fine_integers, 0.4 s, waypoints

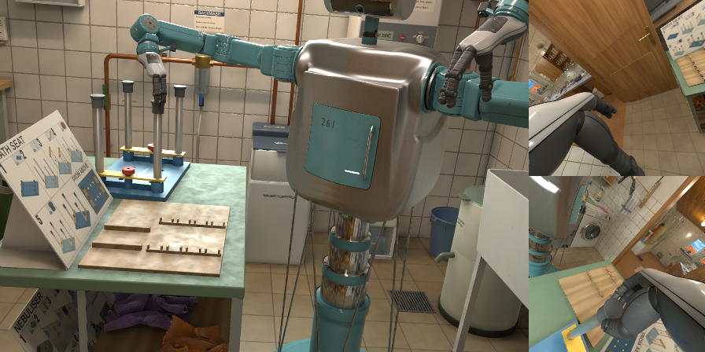R 289 -525 299, -3 3 -100, 50 87 1, 33, tips 15 22 124, 21 71 125, 4 70 125. L 355 360 474, 0 0 -100, -97 26 -1, 96, tips 15 12 123, 21 -106 124, 4 -106 125. Base. Camera 1266 641 610, -75 -58 -33, -63 77 8
28910,-52490,29874,-7975,-30006,-387,3319,1491,2222,12412,2098,7065,12500,385,7015,12491,35471,35980,47419,-19117,24889,-62,9600,1521,1200,12309,2116,-10567,12423,410,-10621,12529,0,0,0

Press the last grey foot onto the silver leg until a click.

28929,-52453,30326,-7986,-30025,-392,3295,1493,2137,12453,2145,7203,12540,314,7148,12541,35443,36015,47420,-19115,24889,-69,9600,1521,1200,12310,2116,-10567,12424,410,-10621,12529,-1,-1,0
